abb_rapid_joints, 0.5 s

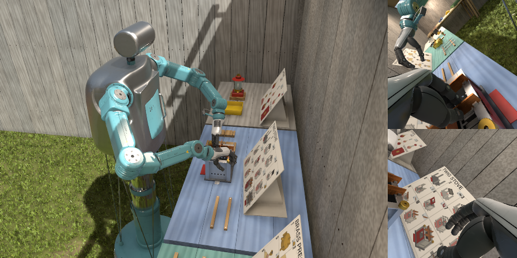R joints 49 57 -70 111 33 -30 36, 495 -171 203, 28 19 -94, 77 54 34, 32, tips 16 23 124, 24 71 125, 6 70 125. L joints 58 41 -80 99 86 -44 -39, 412 80 144, 5 -8 -100, -9 99 -8, 1, tips 15 -38 125, 25 -52 126, 7 -55 125. Torso joints 442. Base. Camera 613 -1352 1073, -19 85 -50, 98 20 -3
T_ROB_R: MoveAbsJ [49.4,56.7,-69.9,111.1,33.0,-30.0,35.7], vmax, fine, tool0;
T_ROB_R: g_MoveTo 32.3;
T_ROB_R: Set_thumb [15.5,23.2,124.1];
T_ROB_R: Set_index [24.3,70.8,125.4];
T_ROB_R: Set_middle [6.4,70.2,125.4];
T_ROB_L: MoveAbsJ [58.3,41.0,-80.4,98.9,85.7,-44.3,-39.2], vmax, fine, tool0;
T_ROB_L: g_MoveTo 1.0;
T_ROB_L: Set_thumb [15.0,-37.5,124.8];
T_ROB_L: Set_index [24.8,-52.4,125.8];
T_ROB_L: Set_middle [6.7,-54.6,125.1];
Set_torso [441.5];
Set_base [0.0,0.0,0.0];

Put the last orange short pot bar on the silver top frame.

T_ROB_R: g_MoveTo 32.4;
T_ROB_R: Set_thumb [15.8,23.0,124.4];
T_ROB_R: Set_index [24.3,70.8,125.3];
T_ROB_R: Set_middle [6.3,70.0,125.3];
T_ROB_L: g_MoveTo 16.4;
T_ROB_L: Set_thumb [14.9,-30.2,124.5];
T_ROB_L: Set_index [24.3,-62.2,125.3];
T_ROB_L: Set_middle [6.6,-62.5,124.8];
Set_base [0.1,0.0,0.0];
